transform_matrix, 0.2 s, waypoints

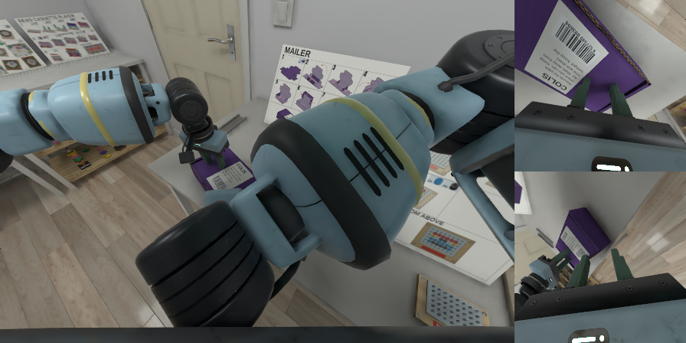R 367 44 140, 57 5 -82, -82 -8 -57, 40. L 584 125 78, 16 -7 -99, 38 92 -1, 36. Base. Camera 216 0 447, 67 0 -74, 0 -100 0
right matrix: 0.099 -0.815 0.570 0.367 -0.995 -0.084 0.052 0.044 0.005 -0.573 -0.820 0.140; gripper: 0.040
left matrix: -0.910 0.384 0.156 0.584 0.377 0.923 -0.073 0.125 -0.172 -0.008 -0.985 0.078; gripper: 0.036
base: 0.000 0.000 0.000

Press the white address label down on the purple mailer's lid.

right matrix: 0.099 -0.817 0.569 0.369 -0.995 -0.084 0.053 0.044 0.005 -0.571 -0.821 0.140
left matrix: -0.911 0.381 0.161 0.594 0.375 0.925 -0.065 0.119 -0.174 0.001 -0.985 0.067
